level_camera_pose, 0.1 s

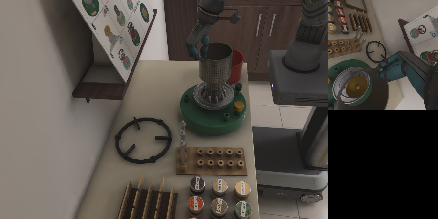R 75 487 698, 21 97 11, -91 24 -34, 0, tips 13 33 104, 23 41 105, 5 43 105. Base. Camera 775, -6 71 70, 100 9 0
R519622424521597511409524466000t500500500i500500500m500500500 B500500500

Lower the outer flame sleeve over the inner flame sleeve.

R518629424524596513410527466000t505524488i494490495m499489494
